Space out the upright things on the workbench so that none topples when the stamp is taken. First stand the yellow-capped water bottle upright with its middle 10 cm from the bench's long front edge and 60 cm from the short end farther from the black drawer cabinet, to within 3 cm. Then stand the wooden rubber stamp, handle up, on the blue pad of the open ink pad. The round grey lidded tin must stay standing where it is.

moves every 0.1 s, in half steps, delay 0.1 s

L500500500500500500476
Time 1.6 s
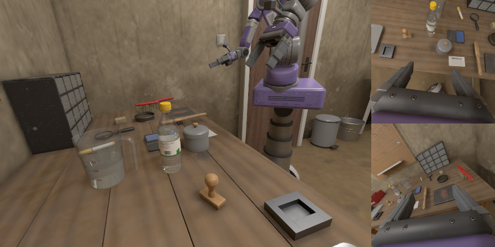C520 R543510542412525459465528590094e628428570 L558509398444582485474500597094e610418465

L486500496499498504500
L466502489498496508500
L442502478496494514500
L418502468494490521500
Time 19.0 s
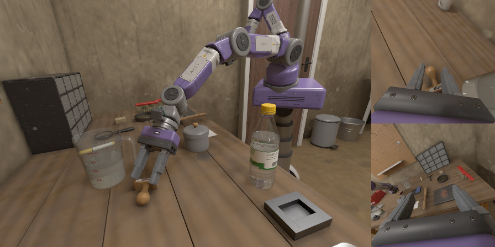C520 R543510542412525459465528590094e628428570 L470567335466567434408491538042e541492415

hold
L497514495
L493528488
L491538485
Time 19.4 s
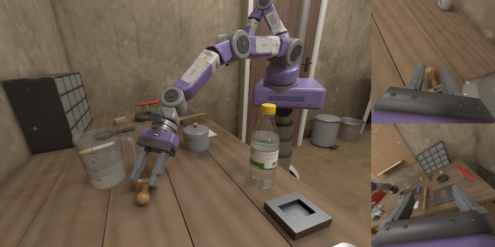C520 R543510542412525459465528590094e628428570 L469570334466566434408491538042e542496413

L493534486
L494528490
L496520493
L499514496
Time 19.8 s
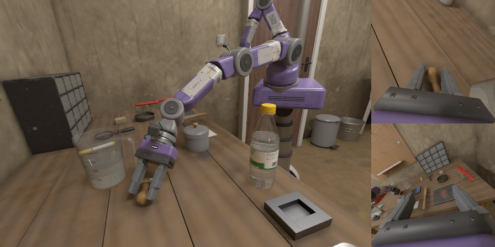C520 R543510542412525459465528590094e628428570 L468576331466567434408491538042e544509411

L499510496
hold
hold
hold
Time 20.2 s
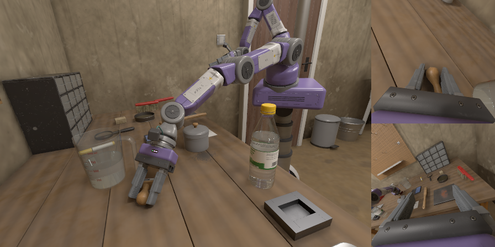C520 R543510542412525459465528590094e628428570 L468578331466566434408491538042e544512411

L500502500500500500497
L500502500500500500496
hold
L500500500
hold
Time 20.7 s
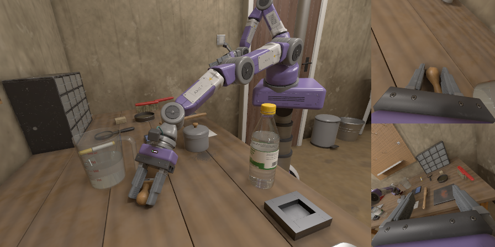C520 R543510542412525459465528590094e628428570 L468578331466566433408491538038e544513411

L500500500500500500497
hold
L500500500500500500497
hold
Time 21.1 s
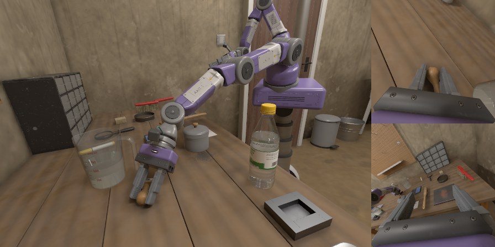C520 R543510542412525459465528590094e628428570 L468578331466566433408491538033e544513411

L500500500500500500497
L500498500
L502488501
L505474503500500500496
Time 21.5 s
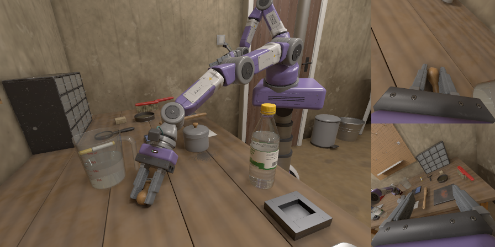C520 R543510542412525459465528590094e628428570 L468578331466567434408491538031e544510411

L509458506502502499509
L513448512507502496500
L520446520515504490500
L525452530526508482500
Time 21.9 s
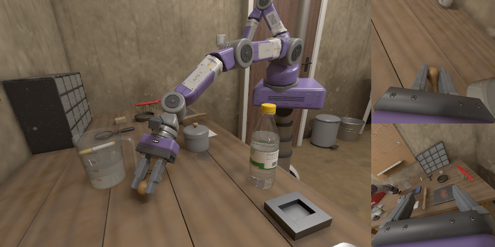C520 R543510542412525459465528590094e628428570 L470568333467569436408492539030e544492410

L531462537530510479500
L534474544530510481500
L533488548528510481500
L534494551530510479500
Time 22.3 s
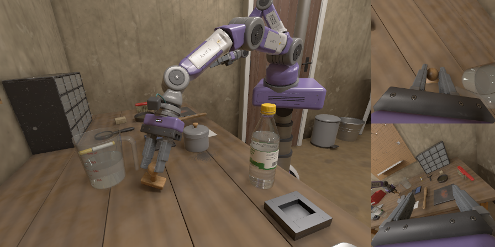C520 R543510542412525459465528590094e628428570 L477561341473585454410496544030e550481405

L536498551530510479500
L537498549528510479500
L537498549528508481500
L535498549527508482500
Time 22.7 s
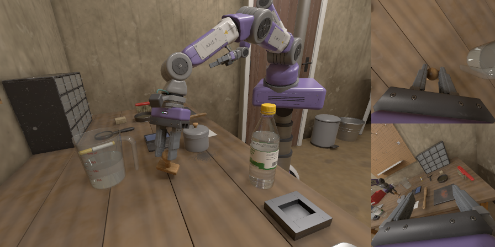C520 R543510542412525459465528590094e628428570 L484560352485596475414499550030e554478403

L532498544523508485500
L529498539518506488500
L523498531513504491500
L519498522510502492500
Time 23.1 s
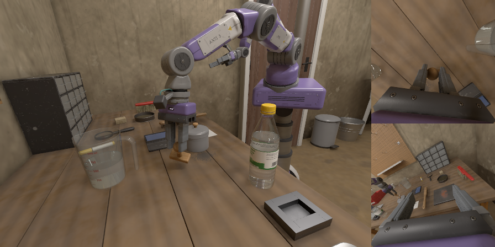C520 R543510542412525459465528590094e628428570 L491559361494599491416500555030e556475402

L509500513
hold
L500500500
hold
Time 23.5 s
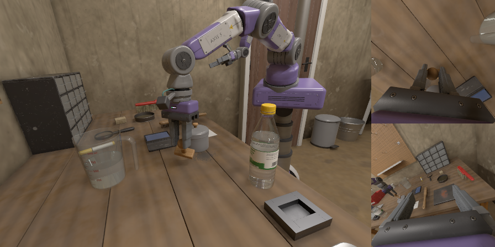C520 R543510542412525459465528590094e628428570 L493559364496600494416500555030e556475402

L500498500500500500508
L492486506
L479474515498500499500
L459474530494496498500
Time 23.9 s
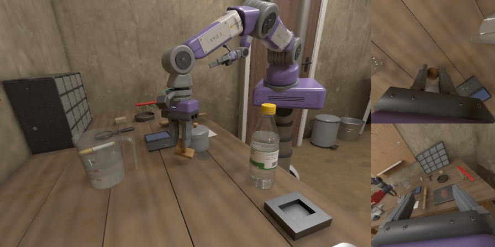C520 R543510542412525459465528590094e628428570 L491557364496600494416500555030e555474404

L441482544488490499500
L430494554484488498500
L427500557480486497500
L432504562478484498500
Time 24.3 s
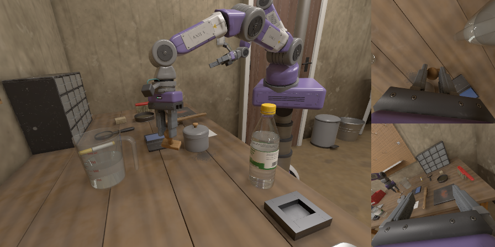C520 R543510542412525459466528590094e628428570 L480554373498599486413505550030e548476411

L438504568478484498500
L449504575478484498500
L460506580476482498500
L473504586476482498500
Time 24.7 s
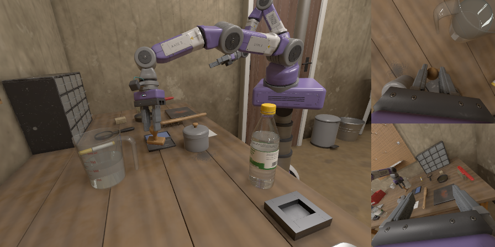C520 R543510542412525459466528590094e628428570 L466555390503595468408515535030e534486430

L486504590478484496500
L497504590478484496500
L502506587480486497500
L502506577484488498500
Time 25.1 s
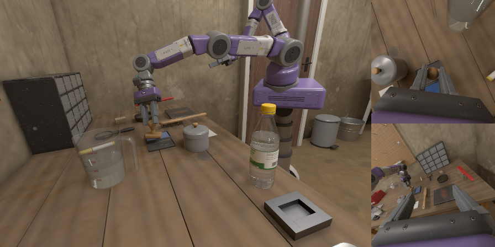C520 R543510542412525459466528590094e628428570 L463556409510588453404522520030e530489445

L503506565488490499500
L503510551492492500500
L503510536494496498500
L501508519
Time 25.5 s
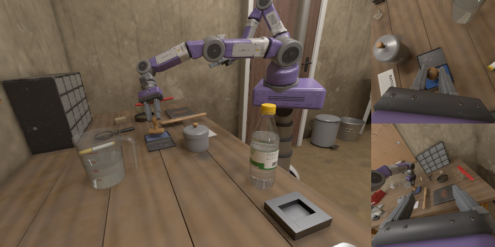C520 R543510542412525459466528590094e628428570 L464558423514583447404524512030e528493454

L500502508
hold
L500500500
L500502500500498500500
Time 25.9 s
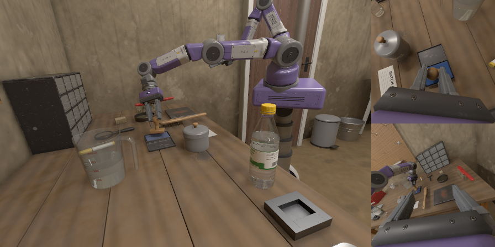C520 R543510542412525459465528590094e628428570 L464558424515583446404524512030e528494455

L500508500
L500514500
L501516498
L500514500
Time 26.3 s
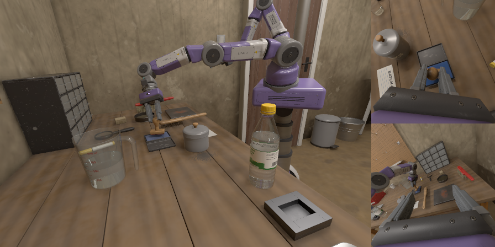C520 R543510542412525459465528590094e628428570 L464561424515583446404524511030e528497455

L500512500
L500508500
L500504500
hold
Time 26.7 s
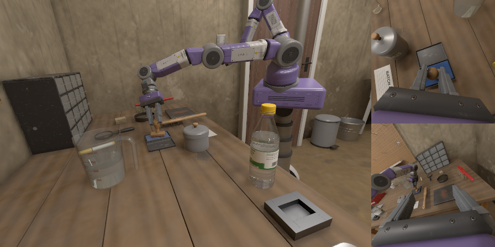C520 R543510542412525459465528590094e628428570 L464563424515583446404524511030e528498455

hold
L500504500500500500538
hold
hold
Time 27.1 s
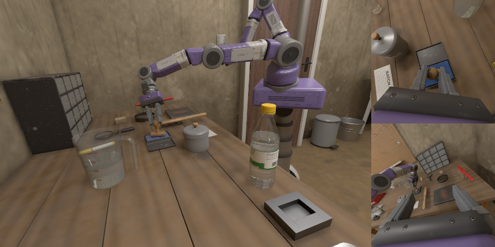C520 R543510542412525459465528590094e628428570 L464563424515583446404524511030e528498455

hold
hold
hold
hold
